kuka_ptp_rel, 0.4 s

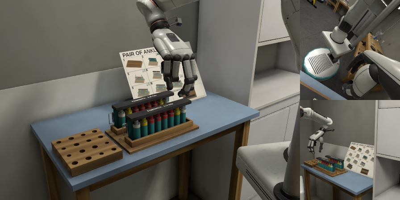R joints -46 20 87 -35 136 149, 329 346 1028, -4 5 -100, -91 -41 1, 51, tips 21 30 176, 34 103 179, 9 102 178, -14 57 94, -31 55 84. Torso joints 463. Base. Camera -548 593 1357, 91 -16 -38, -18 -98 -1

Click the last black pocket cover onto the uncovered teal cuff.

END
